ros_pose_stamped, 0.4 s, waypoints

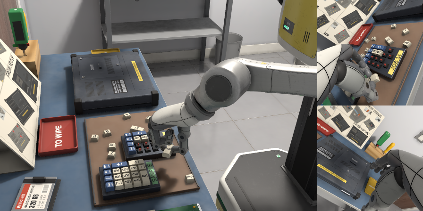R 563 -178 257, 0 0 -100, 100 0 0, 104, tips 9 -10 133, 25 112 135, 7 113 135, -11 113 131. L 651 361 53, 0 1 -100, -84 54 0, 3, tips 17 -37 123, 19 -65 124, 7 -48 68, -11 -46 60. Camera 826 956 569, -21 -82 -54, -97 23 2
right_pose: {position: {x: 0.5625, y: -0.1777, z: 0.2572}, orientation: {x: 0.707, y: 0.707, z: -0.001, w: 0.000}}
right_gripper: {position: 0.1037}
right_thumb: {thumb_x: 0.0088, thumb_y: -0.0099, thumb_z: 0.1331}
right_index: {index_x: 0.0249, index_y: 0.1122, index_z: 0.1349}
right_middle: {middle_x: 0.0065, middle_y: 0.1127, middle_z: 0.1353}
right_ring: {ring_x: -0.0114, ring_y: 0.1131, ring_z: 0.1313}
left_pose: {position: {x: 0.6510, y: 0.3612, z: 0.0532}, orientation: {x: -0.479, y: 0.878, z: 0.003, w: 0.003}}
left_gripper: {position: 0.0025}
left_thumb: {thumb_x: 0.0175, thumb_y: -0.0374, thumb_z: 0.1225}
left_index: {index_x: 0.0186, index_y: -0.0648, index_z: 0.1236}
left_middle: {middle_x: 0.0068, middle_y: -0.0475, middle_z: 0.0685}
left_ring: {ring_x: -0.0107, ring_y: -0.0460, ring_z: 0.0601}

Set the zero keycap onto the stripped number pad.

right_pose: {position: {x: 0.5626, y: -0.1778, z: 0.2571}, orientation: {x: 0.707, y: 0.707, z: -0.001, w: 0.000}}
left_pose: {position: {x: 0.6511, y: 0.3504, z: 0.0530}, orientation: {x: -0.238, y: 0.971, z: 0.002, w: 0.001}}
left_gripper: {position: 0.0005}
left_thumb: {thumb_x: 0.0184, thumb_y: -0.0449, thumb_z: 0.1204}
left_index: {index_x: 0.0196, index_y: -0.0585, index_z: 0.1212}
left_middle: {middle_x: 0.0068, middle_y: -0.0480, middle_z: 0.0683}
left_ring: {ring_x: -0.0106, ring_y: -0.0455, ring_z: 0.0604}
